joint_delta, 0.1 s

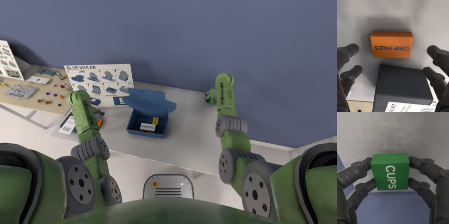R joints 12 26 32 32 28 -93 -62, 665 -322 45, 21 -4 -98, 22 98 0, 44, tips 18 -33 146, 18 27 146, -18 28 146, -18 -31 147. L joints 31 -4 66 31 23 -104 -3, 483 486 55, 2 21 -98, -100 7 0, 97, tips 19 56 147, 18 -57 147, -18 -56 147, -18 56 147. Torso joints 752. Base. Head 0 58. Camera 104 0 784, 53 0 -85, 0 -100 0

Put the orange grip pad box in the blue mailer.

R479427567567537399560485t500510498i500483495m500482495r500523494 L500501497500498504498501t500500500i500500500m500500500r500500500 T502 B500500500 E499500
